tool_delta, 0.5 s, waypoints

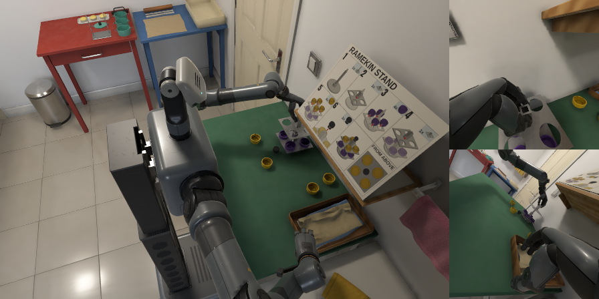R 260 1052 411, 14 96 23, 10 -25 96, 58, tips 17 10 124, 27 84 125, 6 84 124, -16 84 121. L 335 967 995, 16 87 -46, -95 1 -30, 16, tips 17 -33 122, 25 -65 124, 6 -66 124, -14 -61 121. Base. Camera 1148, -1 77 64, 100 1 0

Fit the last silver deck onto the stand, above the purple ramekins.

R500500500500500500501t500500500i500500500m500500500r500500500 L489500519500500500485t504481494i499514496m500510497r500500500 B500500500
